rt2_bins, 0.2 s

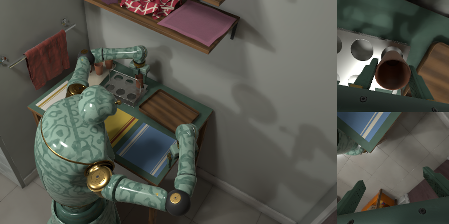R 468 -201 216, 0 1 -100, 100 1 0, 110. L 501 476 113, 6 6 -100, 67 -75 -1, 55. Base. Camera 23 -884 1455, 30 59 -75, 92 -37 8

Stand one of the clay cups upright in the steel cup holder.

0 128 128 128 128 128 128 0 128 128 106 128 128 128 151 128 128 128
